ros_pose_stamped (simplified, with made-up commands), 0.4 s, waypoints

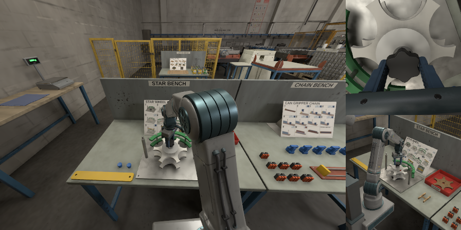R 507 128 156, 0 0 -100, -85 52 0, 49. Base. Camera 13 144 688, 83 -6 -56, -7 -100 0
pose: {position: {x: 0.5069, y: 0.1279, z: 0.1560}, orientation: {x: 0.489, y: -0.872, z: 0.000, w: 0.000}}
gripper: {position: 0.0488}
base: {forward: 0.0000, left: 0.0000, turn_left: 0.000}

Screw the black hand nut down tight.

pose: {position: {x: 0.5062, y: 0.1272, z: 0.1565}, orientation: {x: 0.506, y: -0.862, z: 0.000, w: 0.000}}
gripper: {position: 0.0368}
base: {forward: 0.0000, left: 0.0000, turn_left: -0.001}
